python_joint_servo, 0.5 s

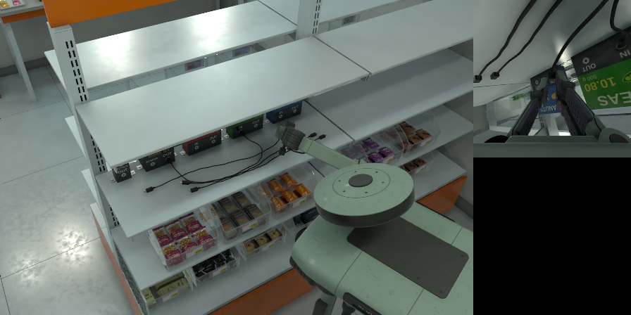R joints 103 103 -70 114 -120 73 -98, 672 -433 82, 60 -60 -52, 79 55 28, 12. Torso joints 598. Base. Camera -132 809 1251, 48 -57 -67, -76 -65 1
arm.servo_j([1.801, 1.800, -1.216, 1.990, -2.099, 1.269, -1.714])
arm.gripper.move(0.012)
torso.move(0.598)
base.move(0.000, 0.000, 0.000)

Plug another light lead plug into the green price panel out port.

arm.servo_j([1.838, 1.710, -1.196, 1.889, -1.783, 0.995, -2.312])
arm.gripper.move(0.000)
